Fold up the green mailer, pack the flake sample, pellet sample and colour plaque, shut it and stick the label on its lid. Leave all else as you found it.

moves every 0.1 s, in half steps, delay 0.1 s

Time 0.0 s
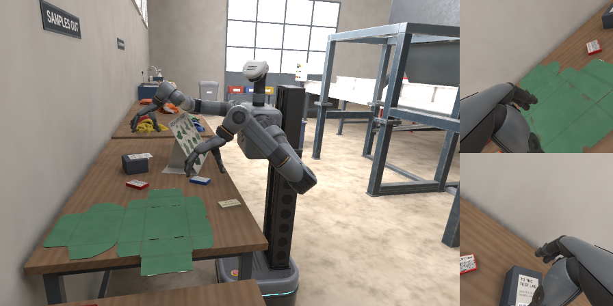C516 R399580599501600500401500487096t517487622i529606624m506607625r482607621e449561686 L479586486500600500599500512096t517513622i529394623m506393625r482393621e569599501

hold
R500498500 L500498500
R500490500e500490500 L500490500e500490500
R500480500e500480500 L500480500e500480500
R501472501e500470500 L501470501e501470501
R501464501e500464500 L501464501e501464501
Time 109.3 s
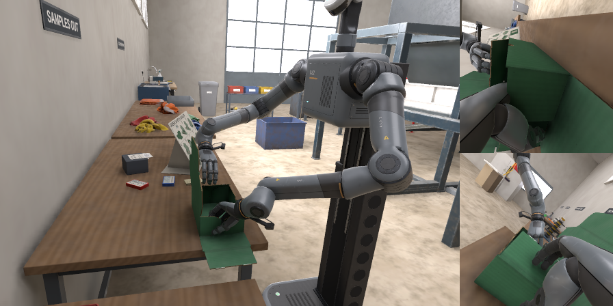C516 R483614523502594465520465408063t517508624i527585625m506588625r484587621e539550613 L489632463436576491522507403000t516461622i524448623m506446623r487445621e599558418

R492540463530504505500t500504500i500496500m500493500r500495500
R489546483533504507500t500504500i500495500m500495500r500495500
R488546499531502507500t500504500i500495500m500495500r500495500
R489530504520502504500t500504500i500501500m500501500r500496500
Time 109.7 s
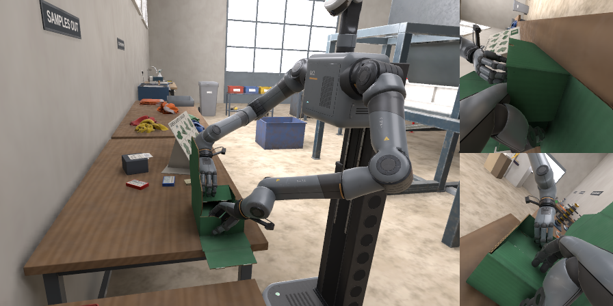C516 R482624516498599487519487403052t517512624i527580625m506581625r484580621e533550605 L489632463436576492522508403000t516460622i524447624m506446623r487445621e599558418

R493512503t500504500
R496506501502500500500t500504500i500497500m500498500r500496500
Rt500504500i500494500
Rt500504500m500496500r500499500
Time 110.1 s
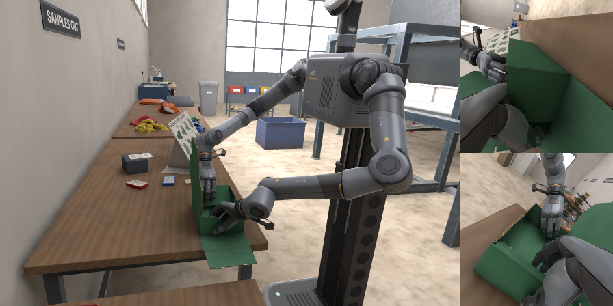C516 R482626516496600492519493402049t517516624i527581625m506582625r485578621e532550604 L489632463436576492522508403000t516460622i524447624m506446623r487445621e599558418

Rt500504500i499494500m500496500r500499500
R496502501t500504499i499494499m500496499r500499500
R496506501502500498500t500499500i500499500m500499500r500497500 L499518496t504476489i499513494m500506497r500504499
R492516498506500493500t500505499i500497499m500499499r500497500 L499512496t504475489
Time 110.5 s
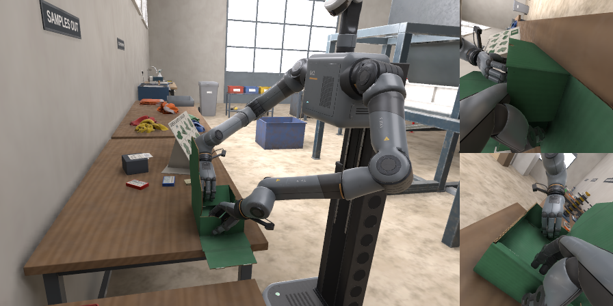C516 R482626516496600492519493402041t517520624i526577625m506578625r485575621e532550604 L489632463436576492522508403000t516460622i524447624m506446623r487445621e599558418

R490524498508500492500m500499500 L498506498498500500500
R492526498507500495500t500506499i500497500r500499500 L498502498r500504498
R496522501504500499500i500497500m500498500r500499500 L498500500
R499518504t500505499i500497500r500498500 L498500500
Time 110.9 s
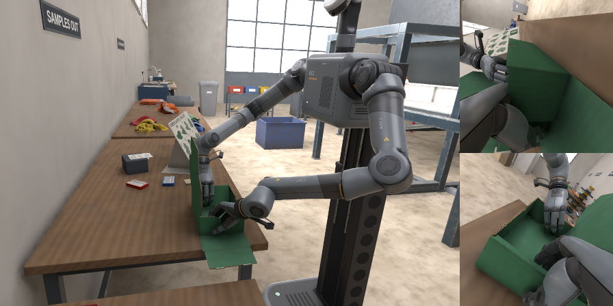C516 R480630516501600497519497402037t517522623i526575624m506576624r485574621e530551600 L489632463436576491521507403000t516460622i524447624m506446623r487445621e600558418

R501512504t500506500i500496500m500497500
R501508504t501506500i500496500r500498500
R499504504496500499500t501507500i500495500m500497500r500497499
R499502504494500499500t501508498i500494499m500496499r500497499
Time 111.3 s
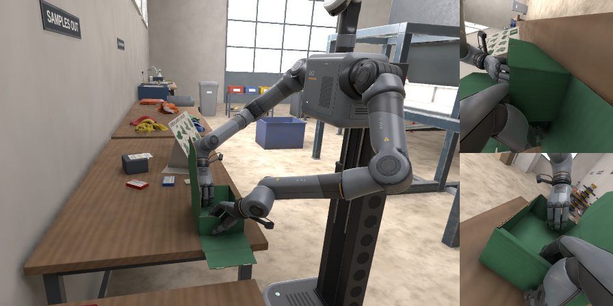C516 R480633517501600497519497402029t517527623i526571624m506573624r485572621e531551599 L489631463436576491521507403000t516460622i524447624m506446624r487445621e600558418

R499502504494500499500t501509498i500493499m500496500r500497499
R497502503492500498500t501510497i499492498m500495499
R499502504492500498500t501511497r500497500
R499502506492500498500t501512497i499492498m500496499
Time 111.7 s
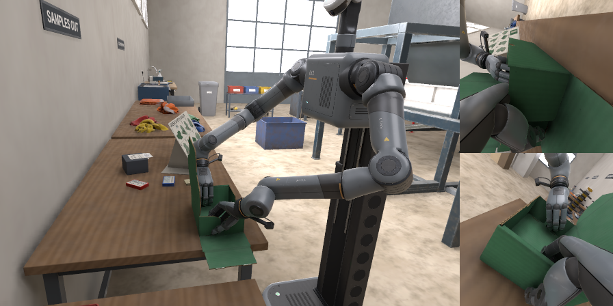C516 R480633518502600493519492402025t517529622i526570624m506571624r485571620e532552600 L489631463436576491521507403000t516460622i524447624m506446624r487445621e600558418

R499502506492500498500i499491498
R499502506494500499500t501512497i499490498m500495499r500496499
Rt502513497i499489498
Rt502514496i499488497m500494498r500495499
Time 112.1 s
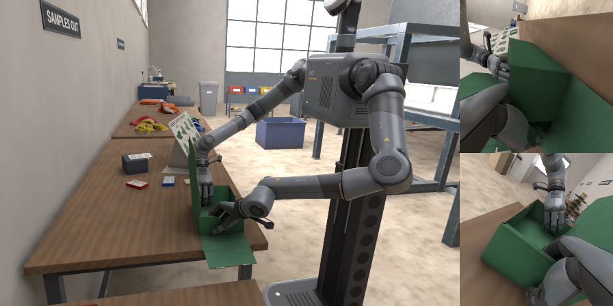C516 R480633518503599487519487403024t517530622i526570624m506571624r485571621e533553600 L489631463436576491521507403000t516460622i524447624m506446624r487445621e600558418

Rt502515496i499487497m500493498
Rt502516495m500492498
Rt502517495i499487497r500495499
Rt502518494i499487496m500493498r500495499
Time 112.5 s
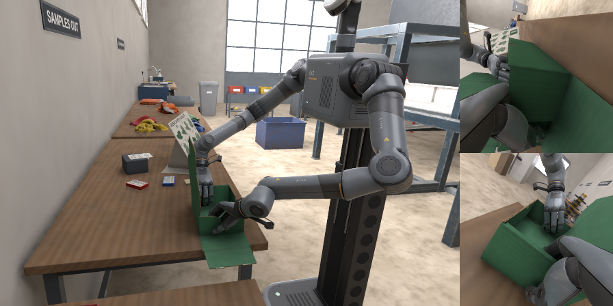C516 R480633519503599487519487403020t517532622i525567624m506569624r485569621e533553600 L489631463436576491521507403000t516460622i524447624m506446624r487445621e600558418

R498500500498500500500t502519494i499487496m500493498
Rt503520493i499487496r500496499
R500500498t503520493i499487496m500494498r500496499
Rt503520493i499486496m500493498r500496499
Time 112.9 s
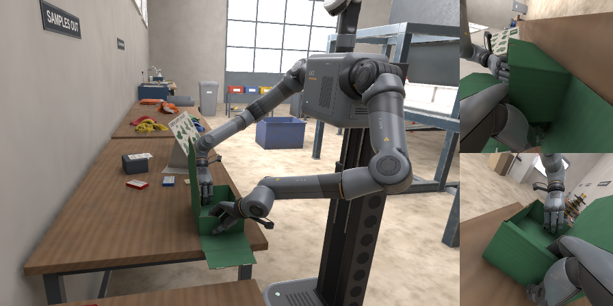C516 R480633519503599487519486403014t517535622i525564624m506566624r486566620e533553600 L489631463436576491521507403000t516460622i524447624m506446624r487445621e600558418

hold
Rt502519493i499487496m500494498r500496500
Rt502518493i499488496m500495498r500497500
Rm500495498r500497500
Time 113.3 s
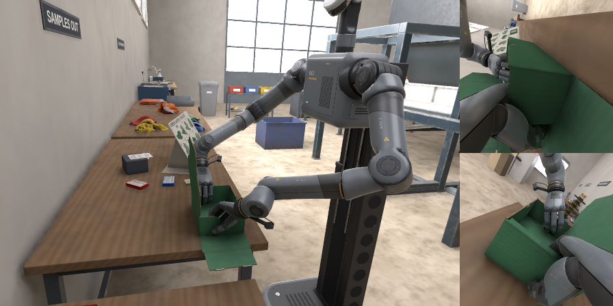C516 R480633519503599487519486403005t517540621i525560623m506561623r486563620e533553600 L489631463436576491522507403000t516460622i524446624m506446623r487446620e600558418

Rt503517493r500496499
Rt503518493i499488496m500495499
hold
Rt503519492m500495498
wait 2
R500498500497500516500t503518493m500495498 Li499515493m500507497r500502499
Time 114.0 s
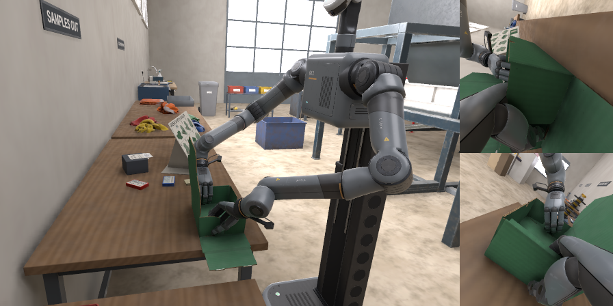C516 R480633519503599487519486403004t517539622i525559623m506561623r486562620e533553600 L489631463436576491522507403000t516460622i524446624m506446623r487446620e600558418

R502496498493500531500t503515495i499490497m500496499
R504496499492500537500t502513495i500491497e532502542
R504496501490500537500t502512496i500493498r500498500
R504498501490500537500t502512496m500497499
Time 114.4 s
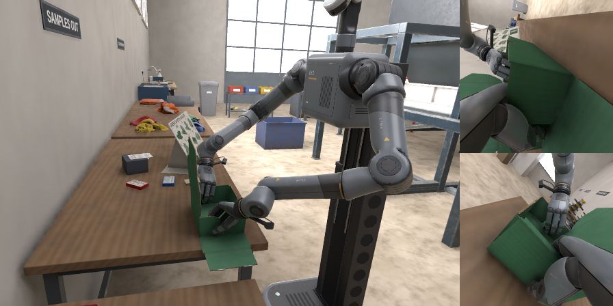C516 R479632519481597482522486403005t517539622i525559624m506560624r486562620e537553606 L489631463436576491522507403000t516460622i524446624m506446624r487447620e600558418

R502498500490500537500t502511496i500494498
R502500500492498535500t502511496r500497499
R502500500492498535500t501510496i500495498
R502500500492500529500t501511496i500494498r500497499
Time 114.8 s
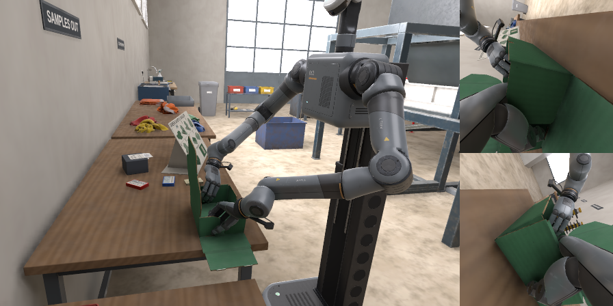C516 R479631519454585475527486405005t518538622i525559624m506560624r486561620e547556613 L489631463436576491522507403000t516460622i524446624m506446624r487447620e600558418

R500500498493500523500
R500502498496500518500t499511497
R500506498
R502512498499500506500i500495499
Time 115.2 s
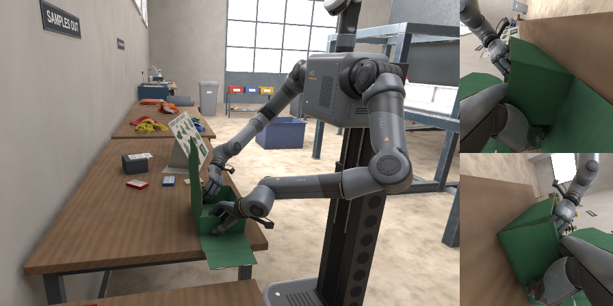C516 R479631519446579472528486405005t519537623i525558624m506560624r486561620e549557614 L489631463436576491522507403000t516460622i524446624m506446624r487446620e600558418

R502518498t498512496i500495499
R502526500 Li499516493r500501500
R502532500
R502532500t501513495i500494498r500499500
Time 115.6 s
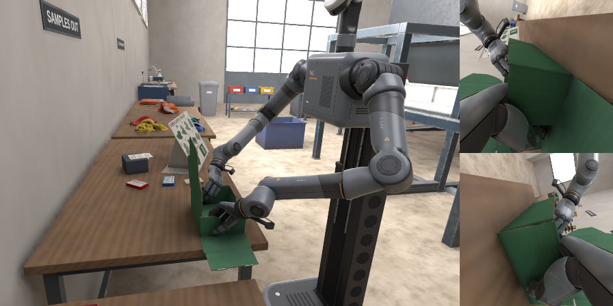C516 R479631518446579472528485405005t518537623i525558624m506560624r486561620e549556614 L489631463436576491522507403000t516460622i524446624m506446624r487446621e600558418

Rt501513495
hold
hold
hold
R502526502 Lt503479491i499514493m500506497
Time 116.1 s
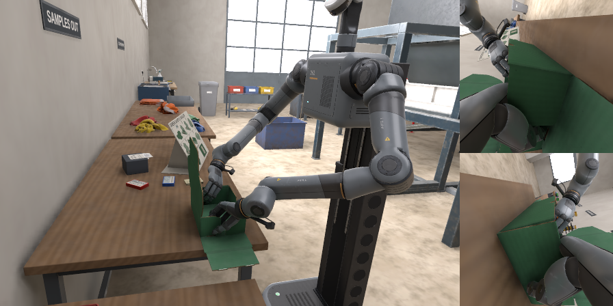C516 R479631518446580472528485405005t517537623i525558624m506560624r486561621e548557614 L490631463436576491522507403000t517460622i524446624m506446624r487447621e600558418

R502520502t502519492i499491496m500496498r500497499 L496500499t501491497i499506498m500502499
R502518502t502522491i499489496m500495498 Lt500501500i500499500m500499500r500499500
Rm500494498 L498494500500500498500
Rt502522491i499489496 L498476498501498494500t500501500i500499500m500499500r500498500
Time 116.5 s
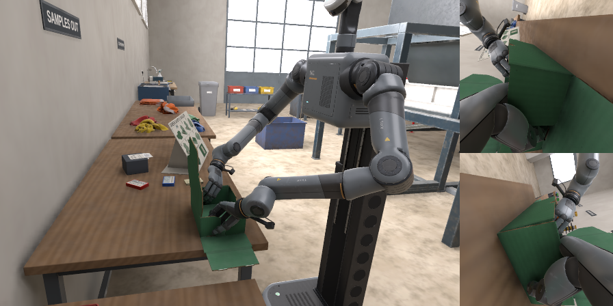C516 R479631518446580472528486405004t517538622i525558624m506560624r486561621e549557614 L490631463436576491522507403001t517462623i524444625m506445624r487446621e600558418

L500456498503494486500t500501500i500499500m500498500r500498500
L503430497505492477500t500503500i500496500m500496500r500496500
L503414497505490468500i500497500r500495500
R502518502 L506430493505492468500t500508500i501492500m500492500r499491500
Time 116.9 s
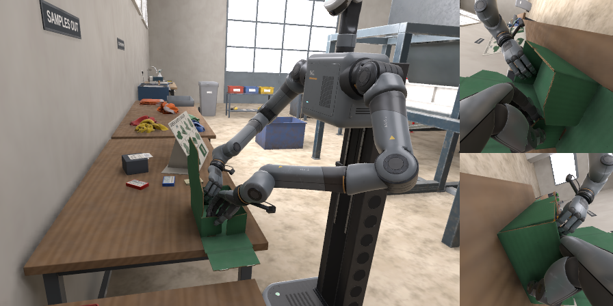C516 R479631518446580472528486405004t517538622i525558624m506560624r486561621e549556614 L491619463447584491527506404005t517464623i525442625m506442624r487443621e602557417

L512458484507496471500t500513500i501488500m500487500r499488500
L523482460506500475500t500518501i502484500m500487500r499484500
L533496436505502477500t500519501i502482500m500486501r498483501
L539504417506504481500t500519501i502482500m500484501r499487501
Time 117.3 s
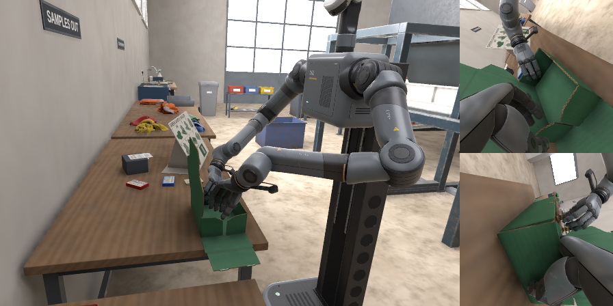C516 R479631518446580472528485405004t517538622i525558624m506560624r486561621e549557614 L496611457466594493530504405034t517479623i526427625m506429624r485428621e599550410

L542504403505504485500t500519500i502482500m500483501r498482500
L543504401503502486500t500518500i501486500m500481500r499484500
L541506400503502486500t500517498i501486500m500479499r498482499
L541506400503502486500t500517496i502484497m500479498r498481498
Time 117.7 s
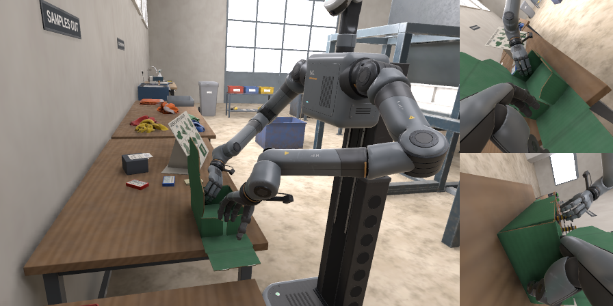C516 R479631518446580472528485405004t517538622i525558624m506560624r486561621e549556614 L506611436476597496529504404079t516502624i528406625m506407625r483407621e605541404

L538506402503502488500t500517494i502482494m500483496r498482495
L532508411502502490500m500488496r499487496
L524508428502502490500t500503499i500497499m500497499r500497499
L517508442502502490500t500504498i500496498m500495497r500495498
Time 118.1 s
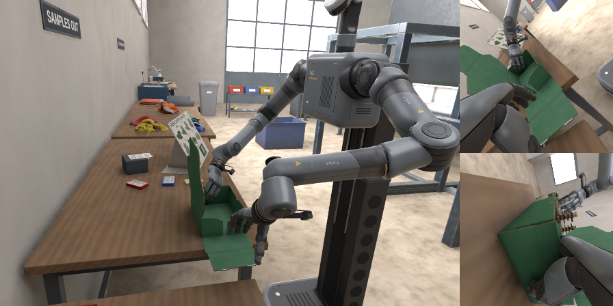C516 R479631518446580472528485405004t517538622i525558624m506560624r486562621e548556614 L515613414484599500527504404096t516520619i530387620m506386621r481387617e608536401

R503518505497500505500 L510510457502500492500t500507497i501494496m500494495r499493496
R503518507493500505500 L506516464499500494500
R501518506489500504500 L505518466499500494500m500496497
R501518506487500503500e500500500 L504520472501500494500r500499499
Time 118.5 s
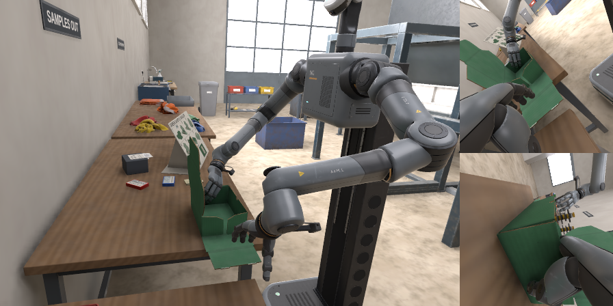C516 R479631518447579468528481406004t517538622i525558624m506560624r486562621e547555615 L518616405489599501527504404096t516526616i530381616m506381617r481380614e605537401

R501518506489500504500e509508498 L503524476
Re515514495 L502526480501500496500
R502518502496500507500 L502530484
L500536490
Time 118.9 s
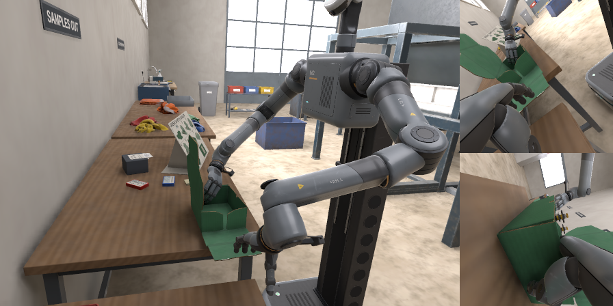C516 R478631519448578465528476407004t517538622i525558624m506560624r486562621e547554615 L519620401492600502527504404096t516526616i531381616m506380616r481380613e602539402

L498544498
L498554502
L496558507498500498500
L493538515
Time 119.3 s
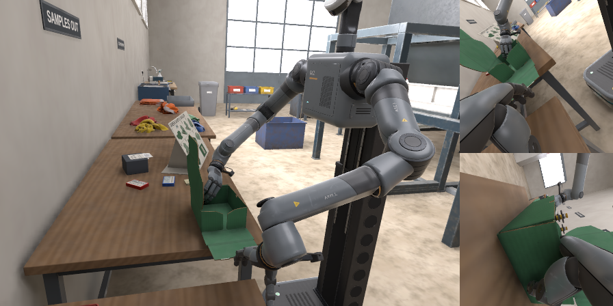C516 R478631519448578465527476407004t517538622i525558624m506560624r486562621e547555615 L519632401492600502527504404096t516526616i531381616m506380616r481380613e597545407

R502518502501500506500 L490516525
R502518500504500509500 L489502532
R502518500510500510500 L490500535
R502520500514500509500 L492500525
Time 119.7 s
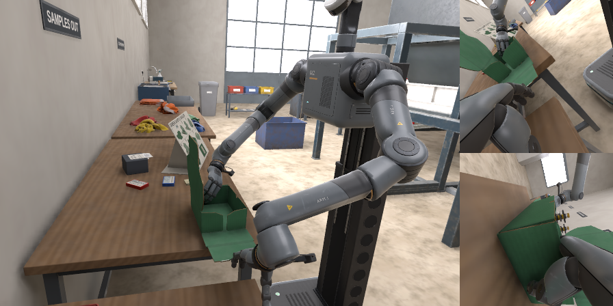C516 R478631519447579468528480406004t517538622i525558624m506560624r486562621e545553615 L518634406493600501528503404096t516526616i531381616m506386619r481380613e597546408

R503516497515500507500t502517493i499491496m500496498r500497499e492496498 L494502517502500500500m500493498
R503512495511502498500t501506498i500497499m500499499r500499500e493500494 L493500511m500491497
R502506492510502490500t500499500i500501500m500501500r500501500 Lm500490497
R502498490510502482500i500502501m500502501r500502500 Lm500489496
